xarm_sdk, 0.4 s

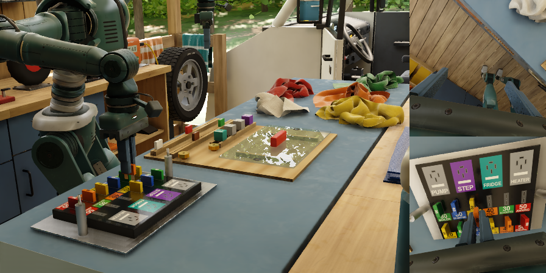R 267 -622 87, 0 1 -100, -37 -93 -1, 8. L 411 325 234, 0 0 -100, 0 -100 0, 110. Base. Camera 468 -1590 435, -4 96 -29, 100 3 -3
right.set_servo_cartesian([266.7, -622.0, 86.8, -179.6, 0.0, -21.8])
right.set_gripper_position(59)
left.set_servo_cartesian([411.1, 325.4, 233.6, -180.0, 0.0, 0.0])
left.set_gripper_position(850)
base.move(0.0, 0.0, 0.0)

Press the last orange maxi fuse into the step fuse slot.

right.set_servo_cartesian([259.9, -650.8, 63.8, -179.8, -0.1, -27.2])
right.set_gripper_position(0)
left.set_servo_cartesian([411.2, 325.4, 233.8, -180.0, 0.0, 0.0])
base.move(-0.2, -0.1, 0.0)
